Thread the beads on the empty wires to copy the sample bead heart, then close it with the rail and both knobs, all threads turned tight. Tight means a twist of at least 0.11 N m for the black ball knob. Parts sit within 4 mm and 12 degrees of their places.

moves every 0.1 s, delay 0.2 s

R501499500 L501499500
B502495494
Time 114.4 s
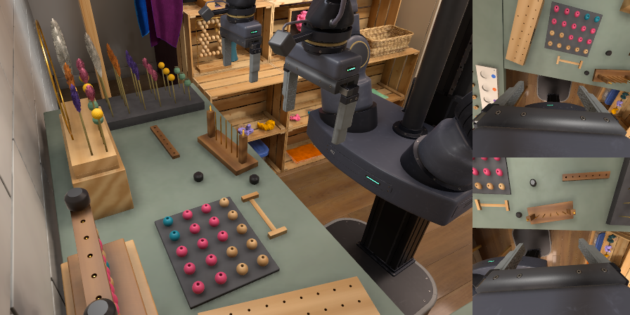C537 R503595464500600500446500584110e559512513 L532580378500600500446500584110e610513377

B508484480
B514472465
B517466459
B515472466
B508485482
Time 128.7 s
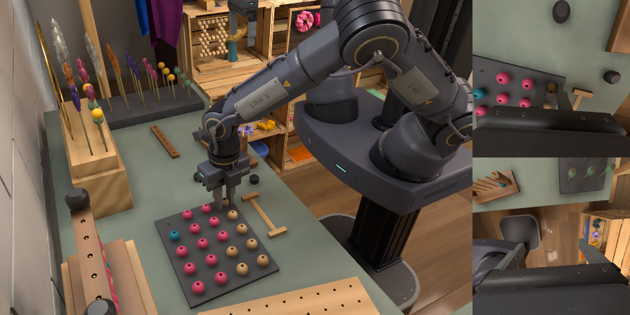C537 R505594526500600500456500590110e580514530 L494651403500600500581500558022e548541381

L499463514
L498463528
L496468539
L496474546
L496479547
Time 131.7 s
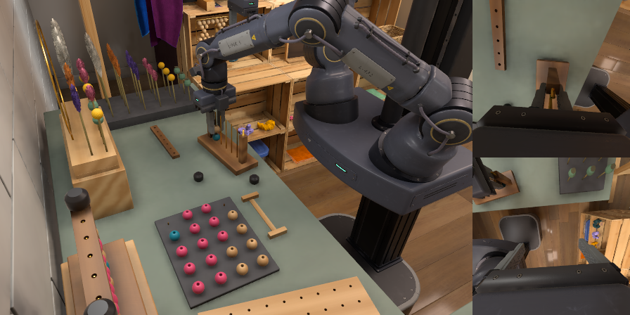C537 R505595526500600500456500590110e580514530 L486643469500600500581500559021e538548423

hold
hold
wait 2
L503485498
L505470495
L506456492
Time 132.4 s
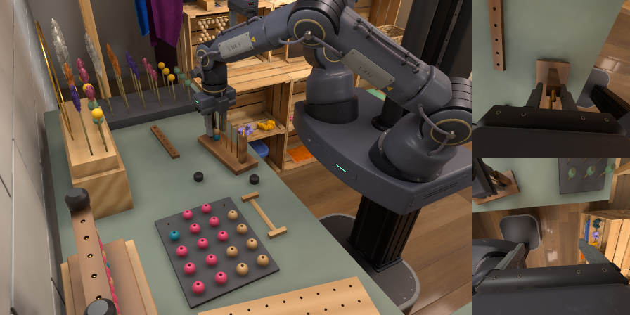C537 R505595526500600500456500590110e580514530 L486643469500600500581500559034e539547422

L507453488
L504460476e513480476
L502474461
L499490451
L498501447
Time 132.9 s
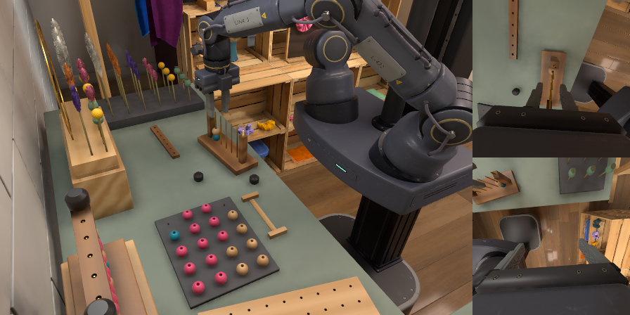C537 R505594526500600500456500590110e580514530 L488622461500600500581500559034e546536412

L497512448
L496517448
L497521451
L497522451
L497523451
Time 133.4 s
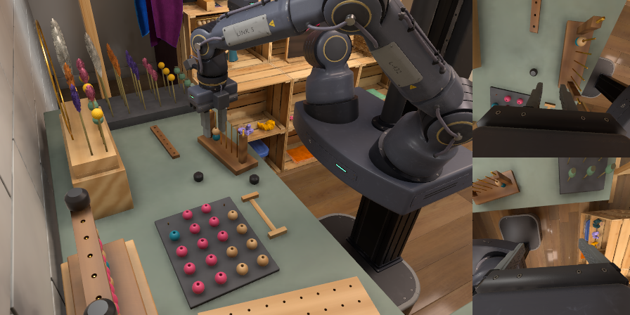C537 R505595526500600500456500590110e580514530 L486626434500600500581500559034e548535397

L497523450
L497523450
L497522453
L497519461
L498514470
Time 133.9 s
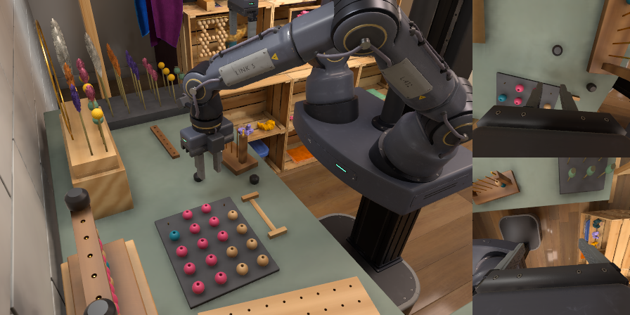C537 R505594526500600500456500590110e580514530 L484639409500600500581500559034e547541384

L499507483
hold
hold
hold
hold
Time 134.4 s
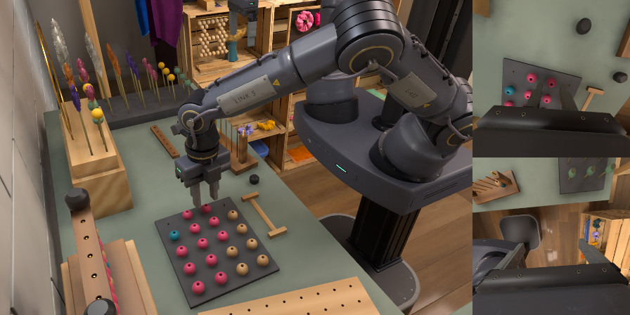C537 R505594526500600500456500590110e580514530 L483644398500600500581500559034e547543380

L501507500
L501515500
L502518500
L501516500
L501509499
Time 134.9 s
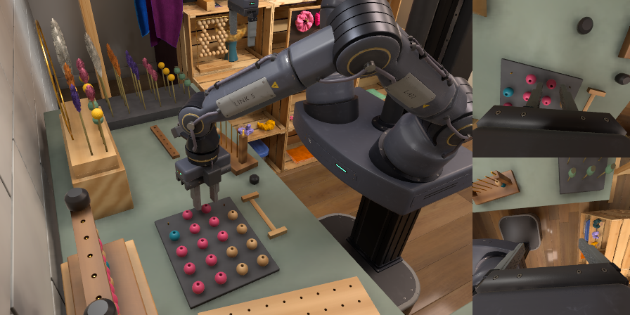C537 R505594526500600500456500590110e580514530 L483648398500600500581500559034e545545380

hold
hold
L501499500501500500485
hold
hold
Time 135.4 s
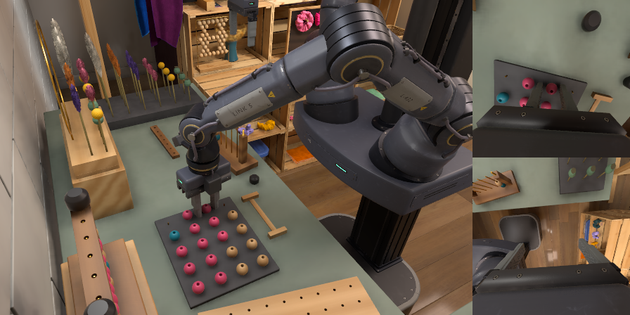C537 R505594526500600500456500590110e580514530 L483651398500600500581500559034e544547380

hold
hold
hold
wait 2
L501485500500500501493
L501470503
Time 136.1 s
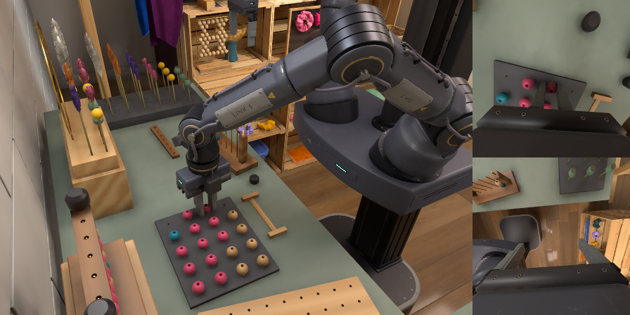C537 R505594526500600500456500590110e580514530 L483651398500600501581499559022e544547380

L502462517
L503464533
L503471544
L503477549
L503481551
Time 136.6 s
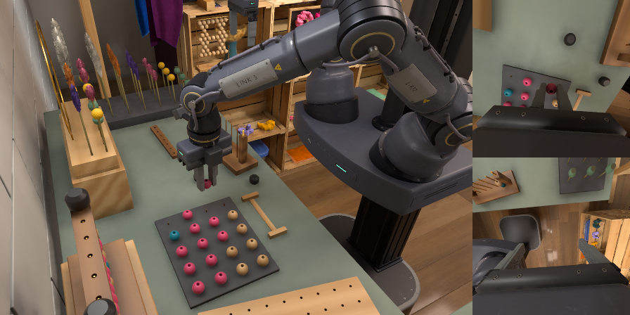C537 R505594526500600500456500590110e580514530 L484635410499600500581500559021e548538386

L503481552
L503481553500501500500
L503481553
L504483552
L503484553
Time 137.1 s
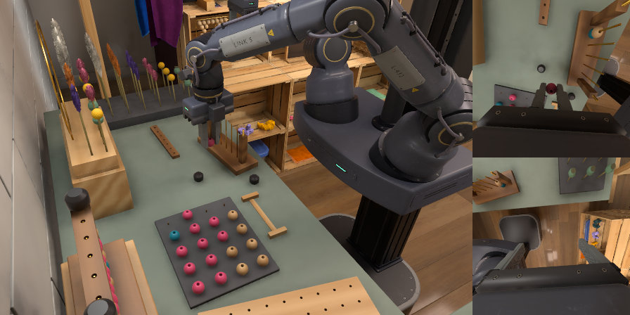C537 R505594526500600500456500590110e580514530 L485626437500600500581500558021e547536400

L503488554
L504494552
L504497546
L502498534
L501499518
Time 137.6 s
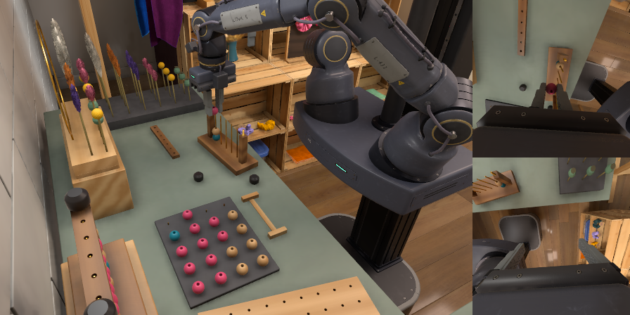C537 R505595526500600500456500590110e580514530 L486621464500600500581500558021e545538417

L501500506
hold
hold
L502506499
L502514499
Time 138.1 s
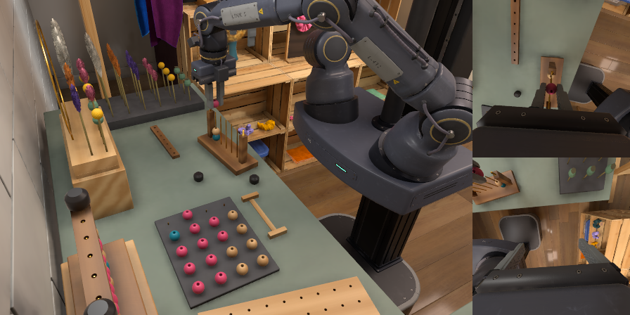C537 R505594526500600500456500590110e580514530 L486621469500600500581500558021e544539421

L501523499
L501527499
L501531499
L501528499500500500513
L501517500
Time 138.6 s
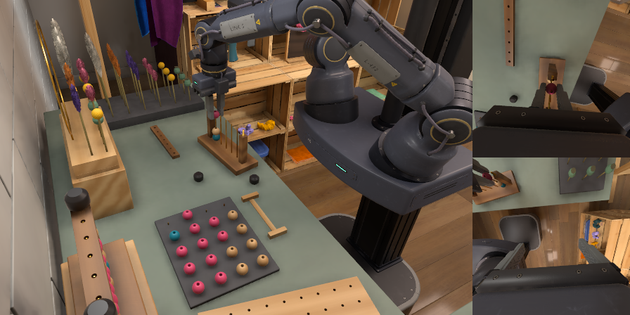C537 R505594526500600500456500590110e580514530 L486633469500600500581500558021e541544421

hold
hold
hold
hold
L504485496e503493493
L507471491
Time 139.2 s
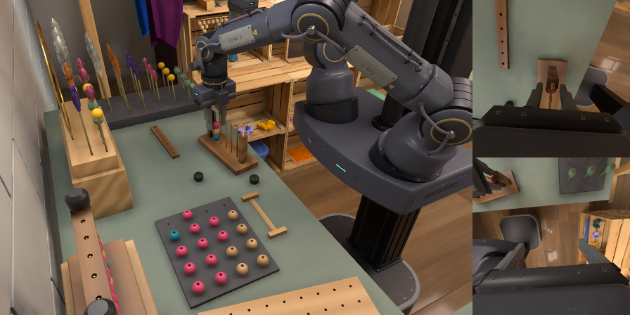C537 R505594526500600500456500590110e580514530 L486637469500600500581500558034e540545422

R502499499 L509461484
L510459476
L510471464
L509488453
L508500446
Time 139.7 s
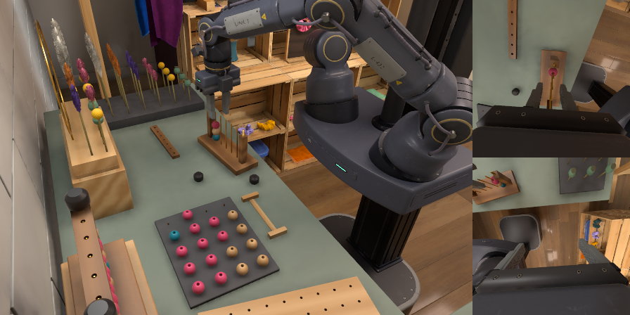C537 R505594526500600500456500590110e580514530 L490622461500600500581500558034e547535412

L508504445
L508510447
L508516449
L508520450
L508523450
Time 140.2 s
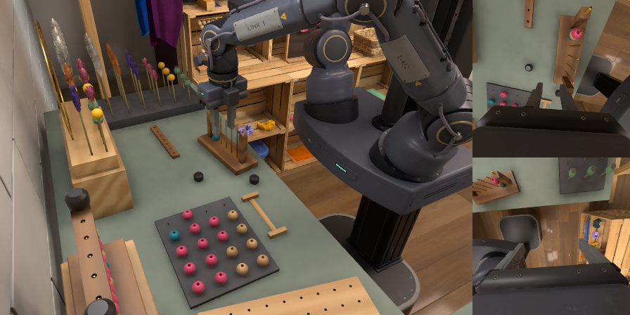C537 R505594526500600500456500590110e580514530 L493624434500600500581500558034e553530395

L507523452
L507524451
L508524450
L508523453
L506519461
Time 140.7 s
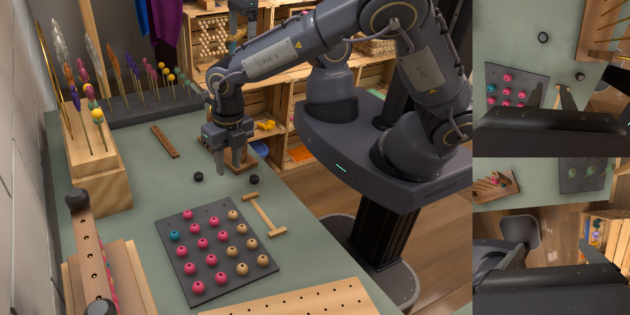C537 R505594526500600500456500590110e580514530 L497636408500600500581500558034e556532381

L505515470
L503508483
hold
hold
hold
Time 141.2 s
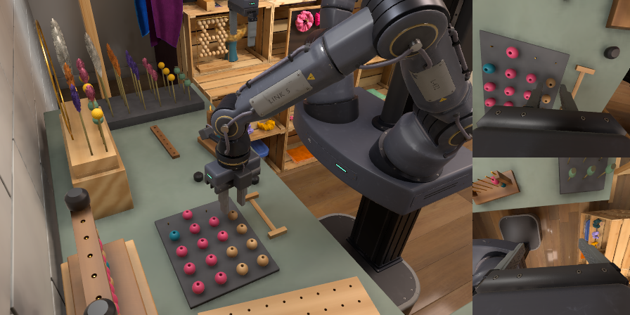C537 R505594526500600500456500590110e580514530 L499644393500600500581500558034e557535375

hold
L501507500
L501515500
L501518499
L501516499
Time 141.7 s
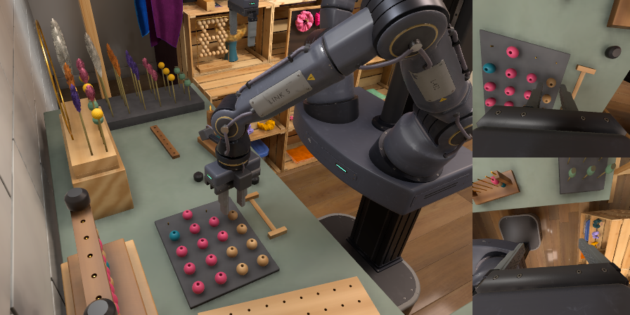C537 R505594526500600500456500590110e580514530 L499646393500600500581500558034e555537375

L501510500
hold
hold
L501499500500500500485
hold
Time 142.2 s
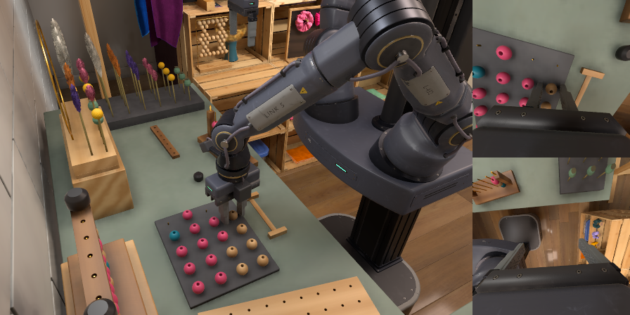C537 R505594526500600500456500590110e580514530 L499651393500600500581500558034e553539375

hold
hold
hold
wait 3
L500483500500500501493
L500467504
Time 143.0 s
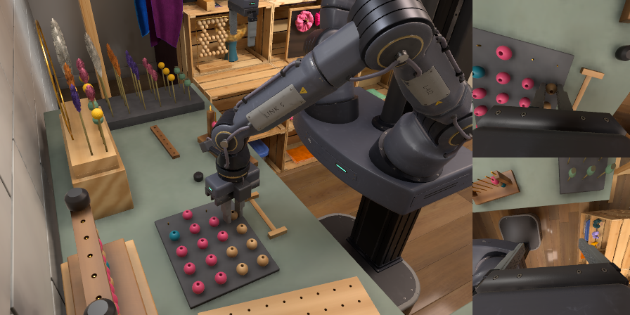C537 R505594526500600500456500590110e580514530 L499651393500600500581500558022e553539375

L498461519
L495464536
L492470549
L492477553
L492479556
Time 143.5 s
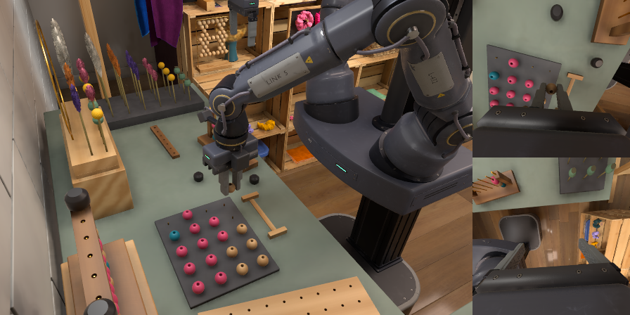C537 R505594526500600500456500590110e580514530 L497635406499600500581501559021e557531382

L493479555
L492480555500500500500
L492481556
L492483555e487507530
L492486557
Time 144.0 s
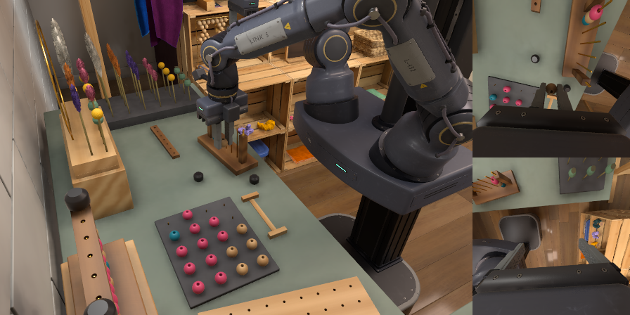C537 R505594526500600500456500590110e580514530 L492624435500600500581500559021e552531398

L492493556
L492497556
L493499549
L495499539
L498500520
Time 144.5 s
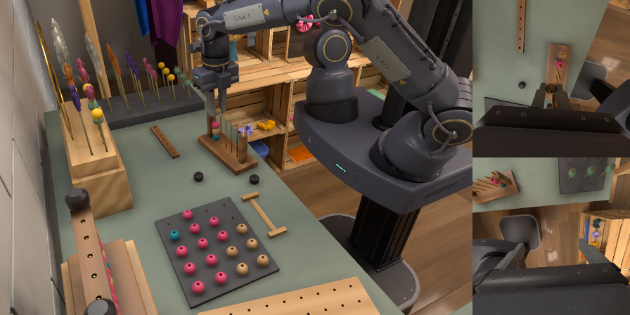C537 R505595526500600500456500590110e580514530 L487621464500600500581500558021e545538416

L500500506
hold
hold
L501505499
L501511499
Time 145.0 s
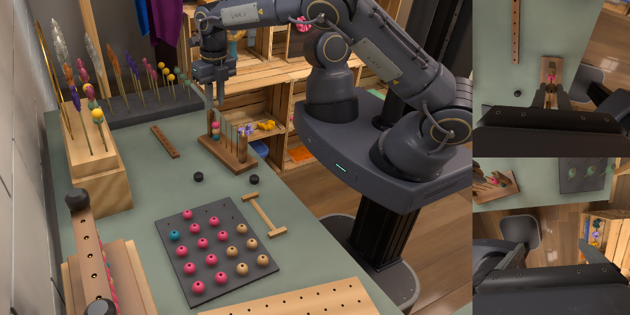C537 R505594526500600500456500590110e580514530 L486621469500600500581500559021e544540420

L501516499
L502517499
L502518499
L501518499500500500513
L501513500
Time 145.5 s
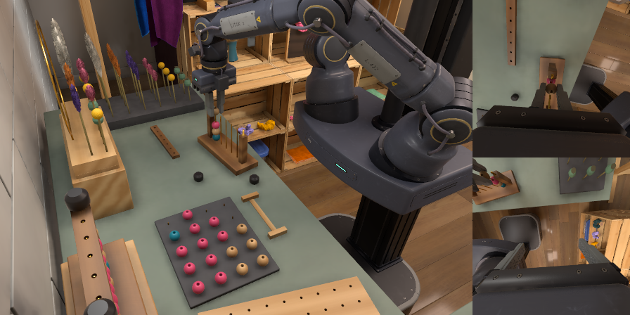C537 R505594526500600500456500590110e580514530 L486629469500600500581500559021e542542421

hold
hold
hold
hold
L504484495
L508470488
